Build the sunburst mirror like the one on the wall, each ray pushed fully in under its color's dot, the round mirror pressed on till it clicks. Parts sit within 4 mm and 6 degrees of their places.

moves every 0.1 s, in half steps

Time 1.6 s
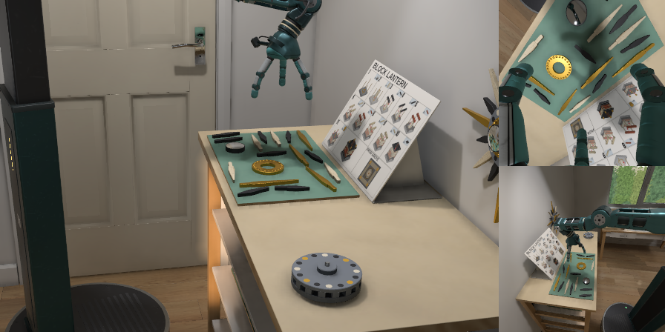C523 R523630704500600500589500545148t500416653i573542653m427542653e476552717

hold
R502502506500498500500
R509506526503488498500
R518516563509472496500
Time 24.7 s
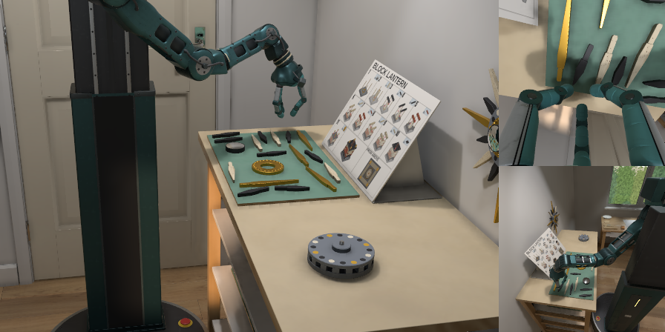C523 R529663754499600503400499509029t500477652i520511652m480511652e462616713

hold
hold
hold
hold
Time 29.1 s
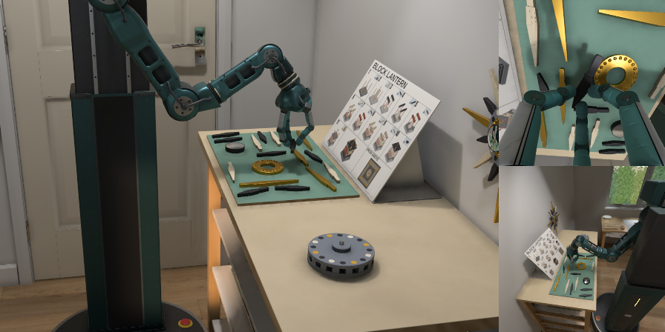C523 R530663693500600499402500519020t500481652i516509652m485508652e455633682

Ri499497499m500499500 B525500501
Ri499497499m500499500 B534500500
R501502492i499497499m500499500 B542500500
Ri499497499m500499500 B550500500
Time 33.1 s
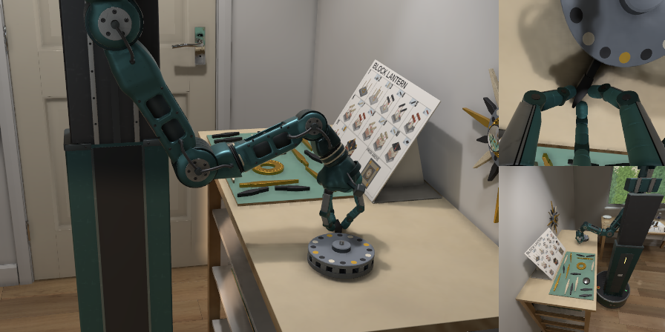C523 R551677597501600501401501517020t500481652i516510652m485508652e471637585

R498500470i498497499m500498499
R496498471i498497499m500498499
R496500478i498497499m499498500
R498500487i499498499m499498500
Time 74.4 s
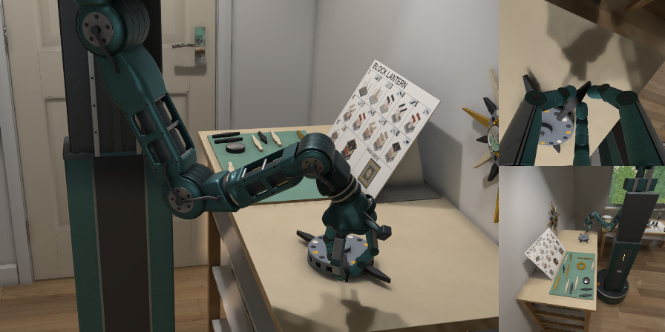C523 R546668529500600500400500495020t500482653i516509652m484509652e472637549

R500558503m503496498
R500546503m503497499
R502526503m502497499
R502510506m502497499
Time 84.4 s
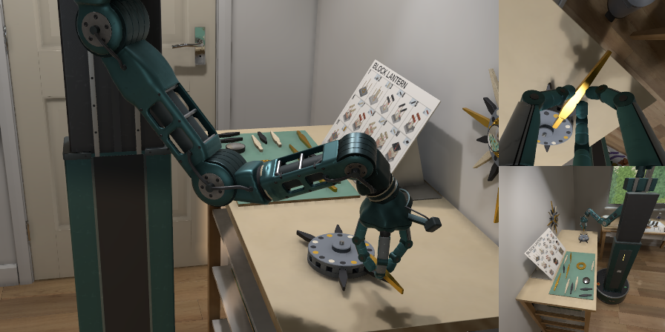C523 R561663525500600500407500464018t500480652i513508652m486508652e487626542

Ri499498499
R498502501i499498499
R498516501500502500500i499498499m501499499
R498532501501502502500i500498499
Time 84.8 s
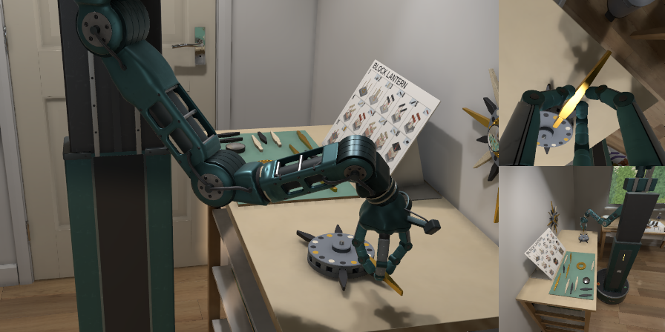C523 R561665526500600500407500464017t500480652i513507652m486508652e486627542

R497550502i500498499
R497560500i500498499
R498550501500502500500i500498500
R498528501i500498500
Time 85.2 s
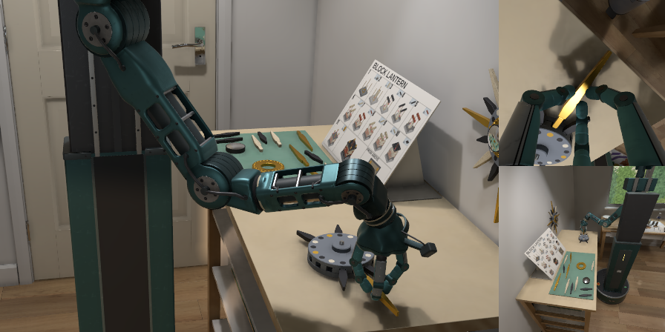C523 R561676526499600500406499465018t500480652i513508652m486508652e484628543

R497512507i499498500
R497504510i499498499m500499500
R497500512i499498499m500499500
R494500516i499498499m500499500
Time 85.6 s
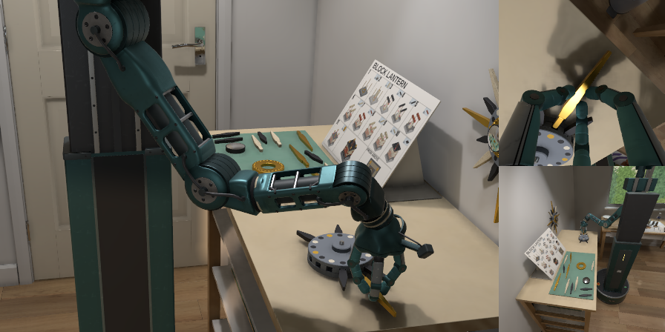C523 R560677528499600500406499465017t500480652i513507652m486508652e483629544

R492500523i500498500m501499500
R489498530i500498500m501499500
R489500530i500498500
R492500523i499498499
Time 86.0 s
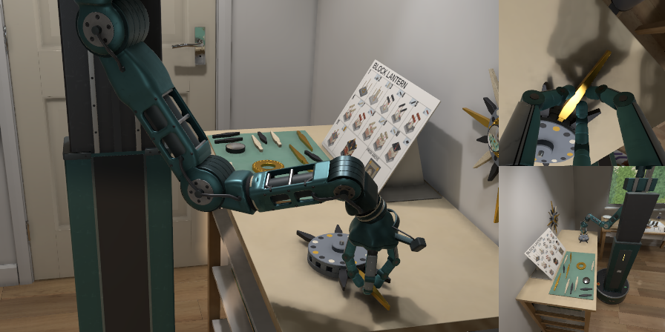C523 R558677534499600500406499465018t500480652i513507652m486508652e481632547

R495500513i499498499
Ri499498499
Ri500498499m500499499
Ri500498499m500499499
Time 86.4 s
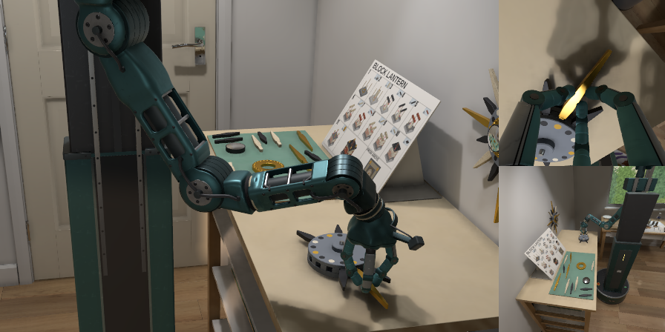C523 R558677535499600500406499465017t500480652i513507652m486508652e480632548

Rt500502499i500499500m500499500
Rt500501500
R500494500t500499500i500500501m500500501
R500482500t500499500i501501500m499501500
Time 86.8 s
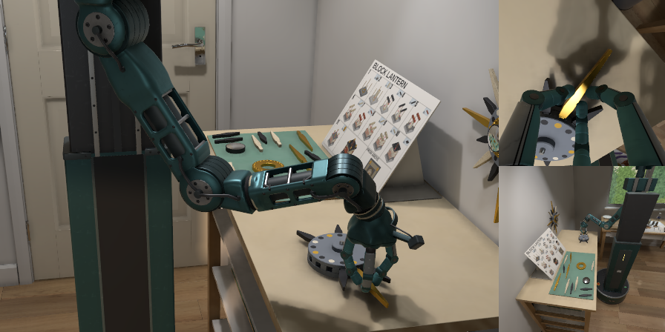C523 R558676535499600500406499465019t500479653i513508652m486508652e480632548

R502468503i500500499m499500500
R509458523501502502500t500499500i502501500m498501500
R519456548500504503500t500498500i506503500m495503500
R531462584t500499500i506503501
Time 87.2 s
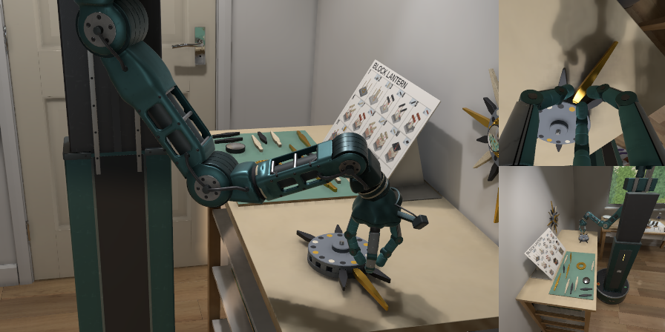C523 R561668542498600500406498467024t500477652i516509652m483510652e483631550

R537472614500498500500
R534480623502496499500
R528484618500496497500
R518488590500496497500
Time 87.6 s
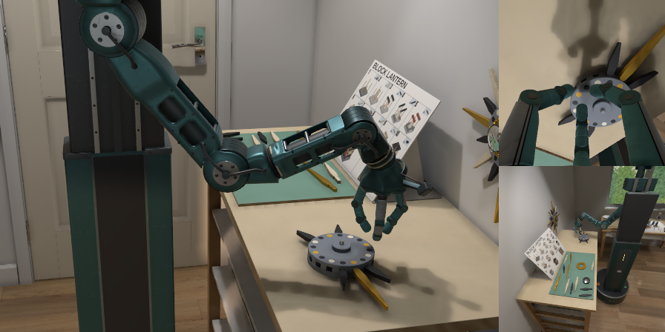C523 R568663567499600500407499464028t500477652i519511652m481511652e489627560

R509492557
R501498526502498499500
R500500507
hold
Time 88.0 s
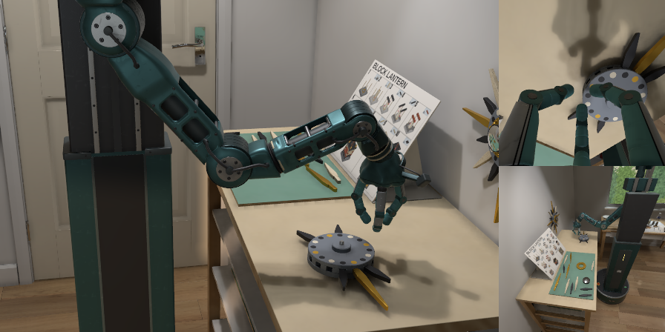C523 R568663573500600501407500463028t500477652i519511652m481511652e490627564

hold
hold
B495500500
B486500500
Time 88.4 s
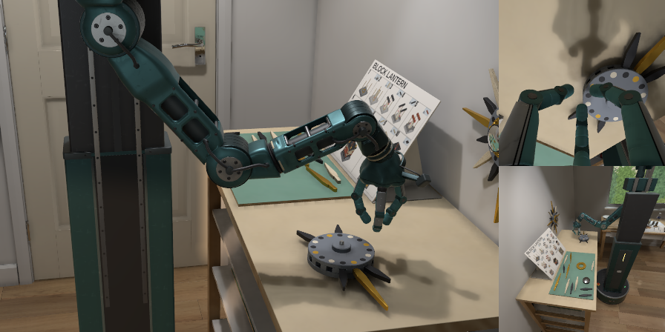C523 R568663573500600501407500463028t500477652i519511652m481511652e490627564

B476500499
B467500499
B458500499
B450500498
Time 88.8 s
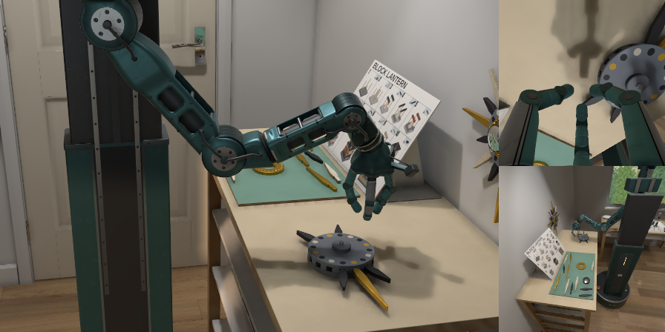C523 R565663589500600501407500463028t500477652i519511652m481511652e487627577

B444500498
B438500498
B435500498
B432500498
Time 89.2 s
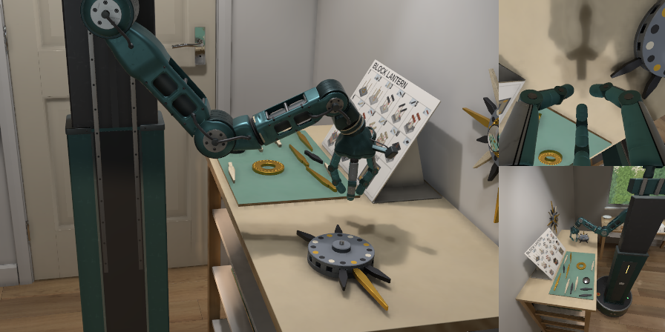C523 R559663614500600501407500464028t500477652i519511652m481511652e481627603

B431500498
B431500498
B433500498
B437500498
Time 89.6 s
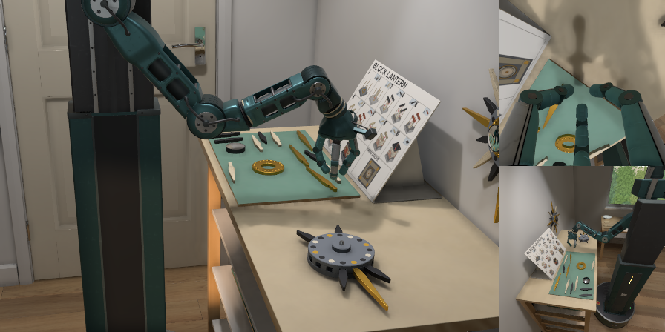C523 R553663643500600501407500464028t500477652i519511652m481511652e475627631

B442500498
B448500498
R500500497 B455500499
B463500499
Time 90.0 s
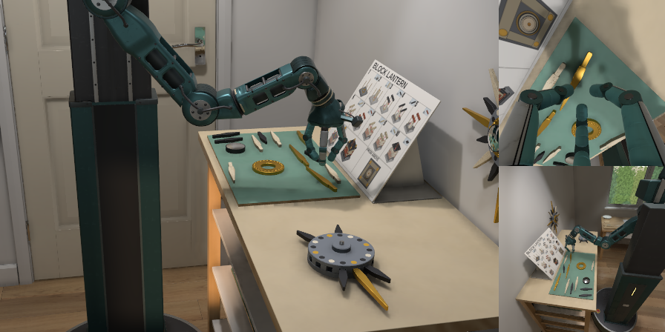C523 R549663664500600500406500465028t500477652i519511652m481511652e470627654

B472500499
B482500500
B492500500
hold
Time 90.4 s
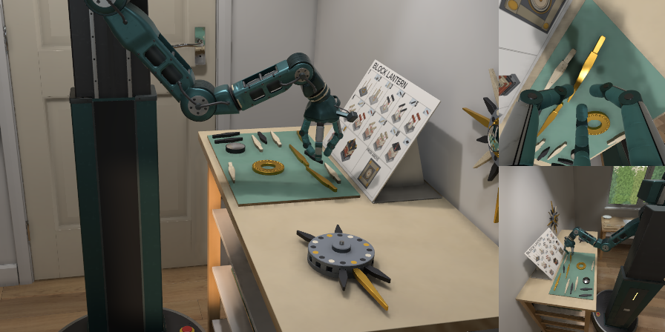C523 R547663670500600500406500465028t500477652i519511652m481511652e469627662

hold
hold
hold
hold
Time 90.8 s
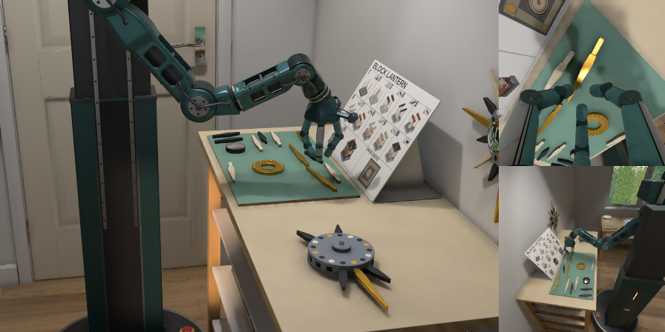C523 R547663669500600501406500465028t500477652i519511652m481511652e469627662

R500518500
R500538497
R499558496
R499568496499502498500
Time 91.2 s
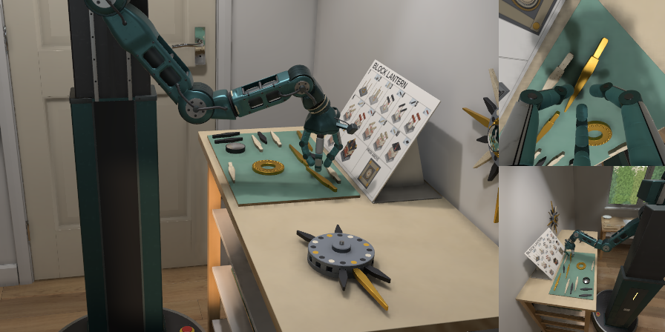C523 R547672669499600501406500465028t500477652i519511652m481511652e467628662

R499556498
R498534501
R498516501
hold
